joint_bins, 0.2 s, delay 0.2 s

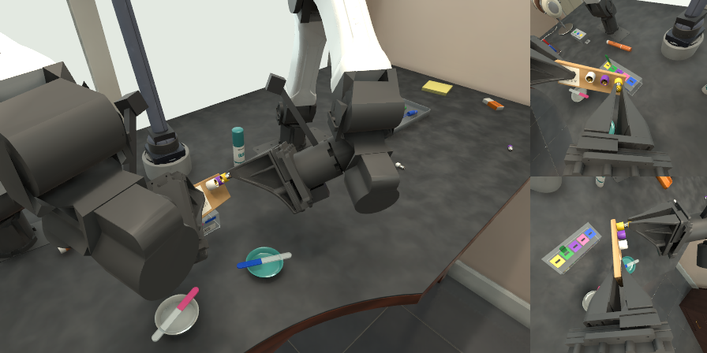R joints 24 17 94 69 46 45, 292 -42 153, -28 64 -72, 44 75 49, 8. L joints 23 19 107 69 30 45, 252 43 139, -45 -75 -49, -63 65 -41, 9. Camera 623 -146 447, -66 43 -61, 54 84 0

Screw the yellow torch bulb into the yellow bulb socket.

128 128 128 128 128 128 0 133 127 117 131 127 53 0
